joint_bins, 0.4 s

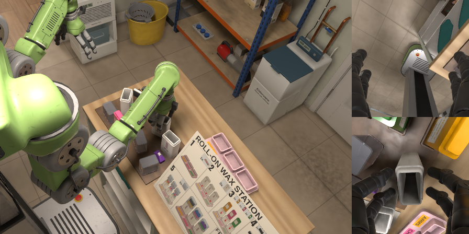R joints -15 -6 55 62 124 143 117, 495 -83 105, 0 0 -100, 93 38 0, 51, tips 18 -33 147, 18 33 147, -18 33 147, -18 -33 147. L joints 26 -40 96 59 114 155 -157, 392 348 195, 0 0 -100, 42 -91 0, 126, tips 18 74 147, 18 -74 147, -18 -74 147, -18 74 147. Torso joints 813. Base. Camera 14 -590 1133, 42 38 -82, 77 -63 10

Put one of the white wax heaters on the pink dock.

128 128 128 128 128 128 128 44 128 133 127 128 121 127 128 121 127 128 135 127 128 128 128 128 128 128 128 255 128 128 128 128 128 128 128 128 128 128 128 128 128 128 128 128
